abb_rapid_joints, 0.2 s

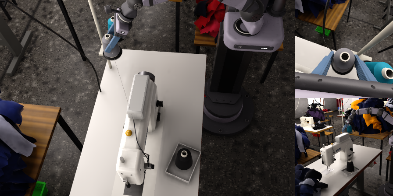R joints 67 42 53 -7 52 13, 298 -638 1027, 13 -55 -83, -98 -22 0, 68. Torso joints 730. Camera 1148 -246 2012, -50 -15 -85, -15 99 -8
MoveAbsJ [67.4,41.9,52.8,-6.9,51.7,12.7], vmax, fine, tool0;
g_MoveTo 67.6;
Set_torso [730.3];

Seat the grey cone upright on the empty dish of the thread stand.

MoveAbsJ [67.5,42.4,52.0,-6.6,52.4,12.5], vmax, fine, tool0;
g_MoveTo 81.6;
